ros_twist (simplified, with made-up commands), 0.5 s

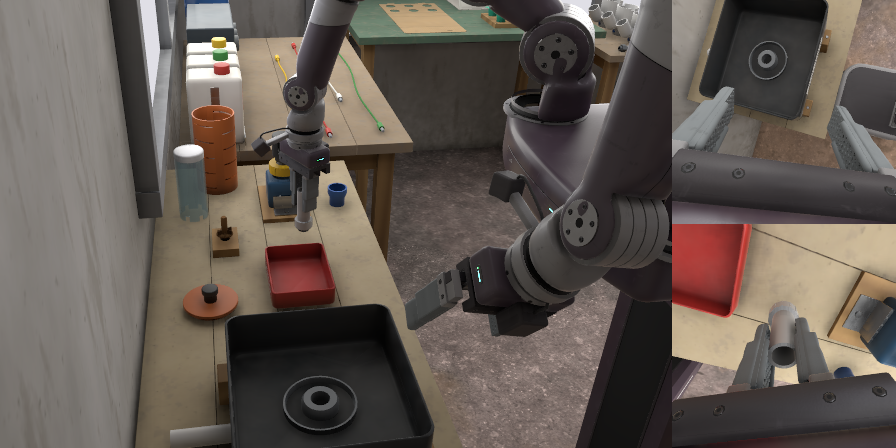R 424 -377 72, 1 0 -100, 49 -87 1, 24. L 338 239 268, 31 -52 -79, -95 -12 -29, 94. Base. Camera 572 791 729, -15 -84 -51, -99 16 2

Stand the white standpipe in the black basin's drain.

right_twist: {linear: {x: 0.010, y: 0.129, z: 0.073}, angular: {x: -0.01, y: 0.00, z: 1.71}}
right_gripper: {position: 0.018}
left_twist: {linear: {x: 0.000, y: 0.000, z: 0.000}, angular: {x: 0.00, y: 0.00, z: 0.00}}
left_gripper: {position: 0.094}
cmd_vel: {linear: {x: 0.000, y: 0.000}, angular: {z: 0.000}}
